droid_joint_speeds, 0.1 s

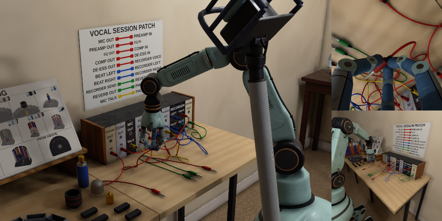R joints -30 10 97 -7 63 23, 401 220 139, 0 0 -100, 99 16 0, 5, tips 0 -15 145, 7 6 144, -5 6 143. Torso joints 131. Base. Camera -597 1187 782, 65 -68 -33, -72 -69 0

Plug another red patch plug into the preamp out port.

[0.08, 0.37, -0.66, 0.04, 0.29, -1.92, 0.85, 0.000, 0.000, 0.000, 0.000, 0.000, 0.000, 0.000, 0.000, 0.000, 0.000, 0.000, 0.000, 0.00]
